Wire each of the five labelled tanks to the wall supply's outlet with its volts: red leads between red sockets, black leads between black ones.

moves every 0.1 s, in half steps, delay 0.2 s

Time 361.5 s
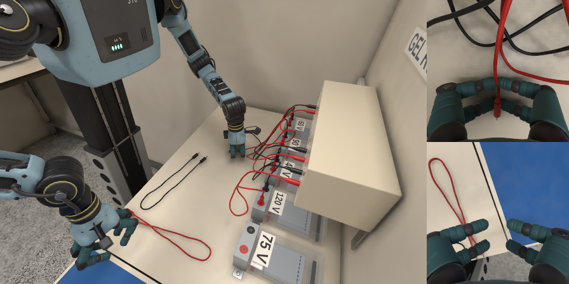C539 R443622307513599494430505429023t519480609i519520609m481520609r481480609e380519292 L526646411514599499491500400000t519505608i519494608m481489606r481510606e487576480

Lt500485485
hold
L496500505
L482478511
L460454520
L424440539
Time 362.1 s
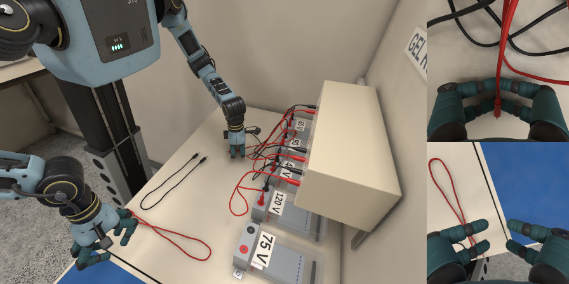C539 R443622307513599494430505429023t519480609i519520609m481520609r481480609e380519292 L526646411514599499491500400000t519504607i519495607m481489606r481510606e487576480

L397438553501502498500
L386432550503516500500
L399424533504536501500
L443420500508558503500
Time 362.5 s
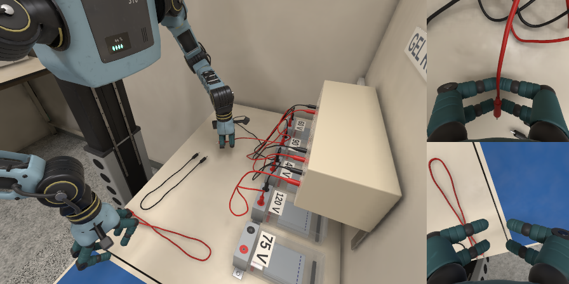C539 R443622307513599494430505429023t519480609i519520609m481520609r481480609e380519292 L515638416515599499490500400000t519504607i519495607m481489606r481510606e482575489

L486420472510572503500
L520428453512580504500
L534440443513584502500
L534452443510586503500
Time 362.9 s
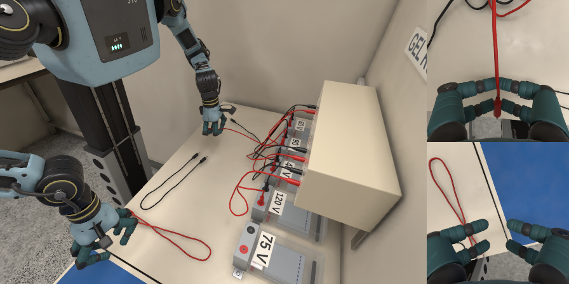C539 R442622307513599494430505429023t519480609i519520609m481520609r481480609e380519292 L504623417514599498458504409000t519504607i519495607m481489606r481510606e483571495

L530458445510588503500
L526462452510590503500
L525466456509590502500
L523470462509590502500e554474463
